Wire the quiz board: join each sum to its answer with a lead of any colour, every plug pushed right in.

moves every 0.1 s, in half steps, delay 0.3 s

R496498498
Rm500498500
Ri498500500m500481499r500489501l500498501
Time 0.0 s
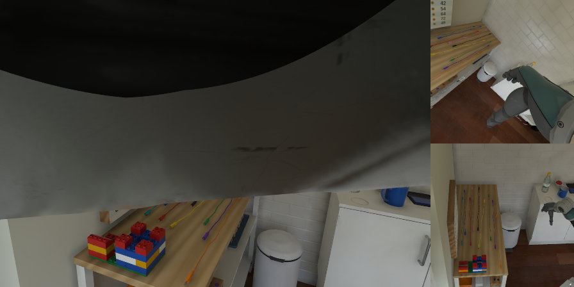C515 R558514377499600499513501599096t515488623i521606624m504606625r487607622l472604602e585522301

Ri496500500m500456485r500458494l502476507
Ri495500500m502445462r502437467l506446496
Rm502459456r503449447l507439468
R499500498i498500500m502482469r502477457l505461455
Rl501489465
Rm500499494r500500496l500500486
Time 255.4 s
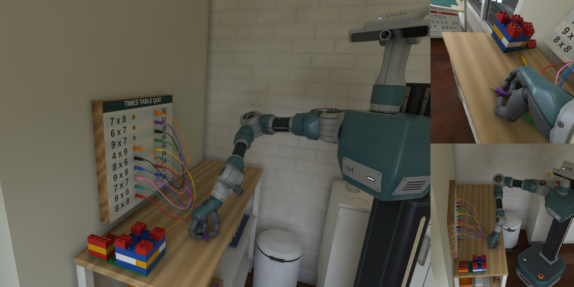C515 R498628426508597477406500466011t518528606i518565608m506543574r490540566l479539559e545546516

hold
Ri501495500
Ri501495500
Rt500502500i501495500
Rt500502500i499500500
Rt500507497i501493496m500500499r500500499l500500499
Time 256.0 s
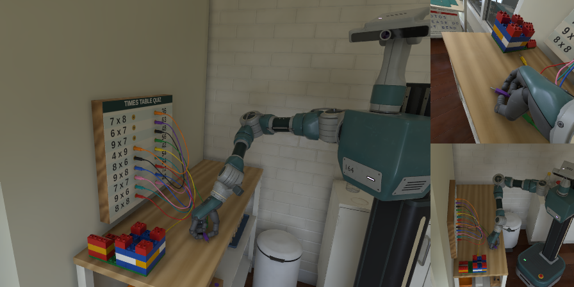C515 R498628426508597478406500466004t518533606i518560608m506543574r490540566l479539559e545546516

Rt502516491i503485490m500500497r500500497l500500497
Rt503522485i505479484l501500497
Ri505480486m500500497r500500497
Rt503522486i505479486m500500497r500500497l501501498
Rt502518490i504482489m500500497l501501498
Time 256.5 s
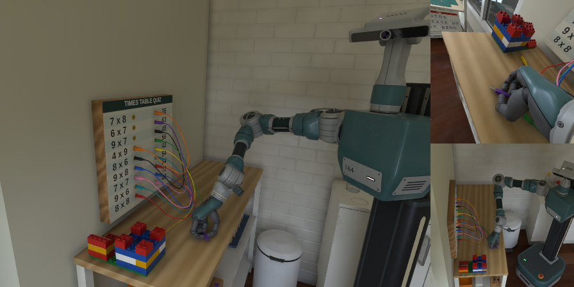C515 R498628426508597478406500466000t518535606i519557607m506543573r490541565l478539559e545546516

Rt502517490m500500497r499500497l500500498
Rt502519487i504480486m500500497r499500497l500500498
R502500499m500500497l500500498
R503486501496508498500t501516490i503483489m500500497r500501497l500501498
R503466501492518495500t501512493i503486492l500501498
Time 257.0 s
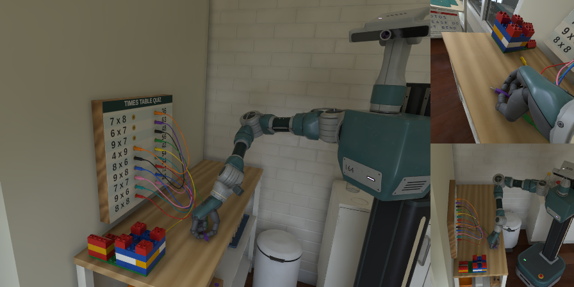C515 R498628426508597478406500466000t518536605i519556607m506543568r490540560l479540555e545546516

R498444501487528494500t500508495i501490494m500501498
R493430504484538493500t500504498i501494497m500501498r500501498l500501498
R481428511482546490500t500502499i501496498
R470432516481548488500m500501499r500502499
R463434520481550488500t500502499i501497498m500501500r500501501l500500501
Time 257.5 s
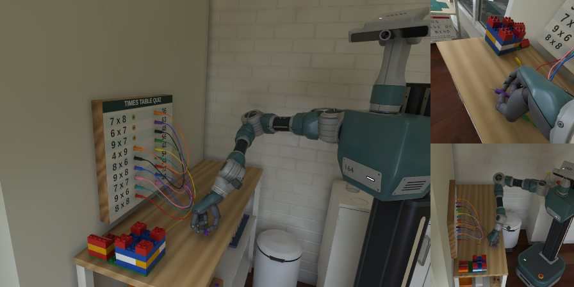C515 R498621427508595471402501478000t518536606i519556608m506544564r490541557l478541551e547545518

R458434520479552489500m500500501e502480503
R458436520479552489500m500499502r500500502e498476501
R458436520479552489500l501500501e496480498
R458436520479552489500t500503498m500500501e496488498
R459436522479552489500t500502499e494490494
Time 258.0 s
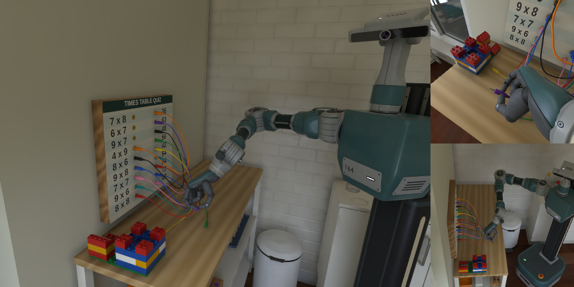C515 R489602431500588452403512522001t518535606i519556608m506545562r490543556l478542551e549540521

R460436519478550487500t500503498e491488493
R460436519480552486500t500504498i500496498r499500499e483480487
R459434517481552488500t500506498i500494497m500500499l500500499
R459432517479552489500i501493497
R461434516479550489500t501507497
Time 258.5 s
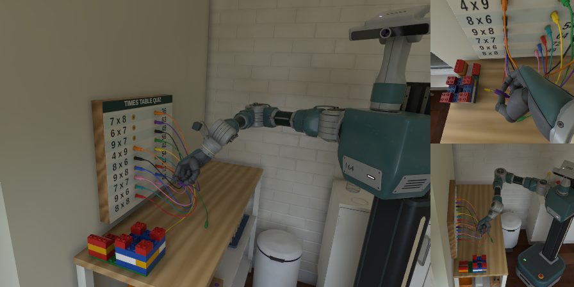C515 R477585436482578440426530561000t518535606i519556608m506545564r490543557l478542552e548536520

R460436519479552489500i502492496r500501499
R459436517479552489500
R461434516479552489500
R460438515481550488500
R458444516482550490500
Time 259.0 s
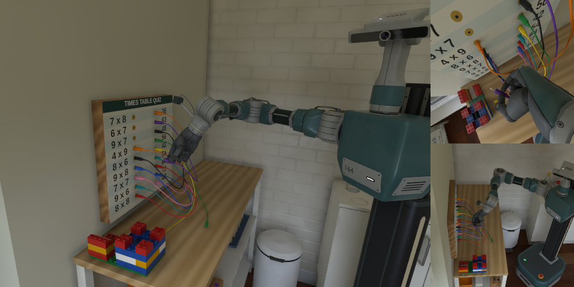C515 R466569441463570439462549579000t518535606i519556608m506545563r489543556l478542551e542531515

R452470517482546490500
R448496519483540491500
R454514516487530494500
R467516510492522498500
R484510505497512499500t500507497i500493496
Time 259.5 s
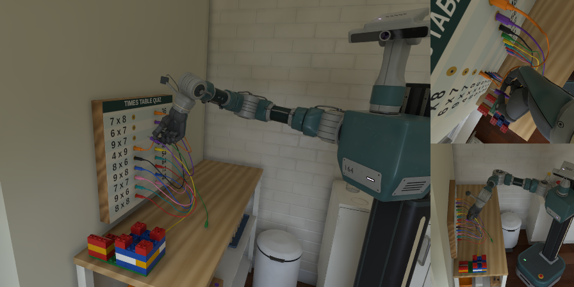C515 R452553447442564450510566574000t518535606i520555608m506545563r490543556l478542551e535526505

Rt500504498i500495497
Rt500504499i500496498m500500501r500499501l500500501
Rr500499502
Rm500500502l501499502
hold
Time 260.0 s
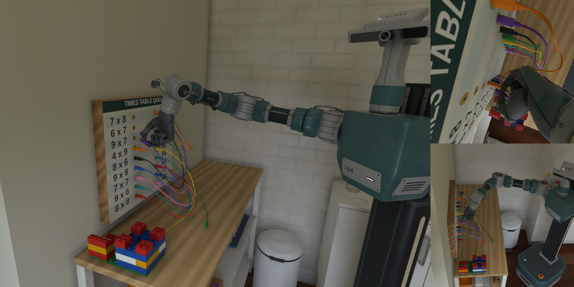C515 R444556450436563457525571567000t518535606i519555608m506545563r490543556l478542551e532527500

hold
hold
hold
hold
hold
